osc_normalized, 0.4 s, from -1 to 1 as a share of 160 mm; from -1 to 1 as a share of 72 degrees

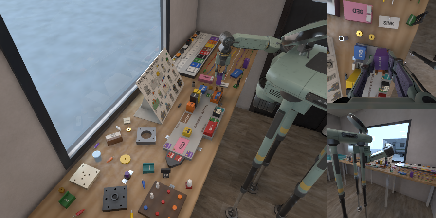R 564 -65 955, 0 -1 -100, -86 -52 0, 31. Base. Camera -72 1039 1814, 53 -50 -69, -69 -72 0

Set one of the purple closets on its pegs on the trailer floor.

[-0.250, 0.603, -0.010, 0.002, 0.002, 0.513, 0.65, 0.000, 0.000, 0.000]
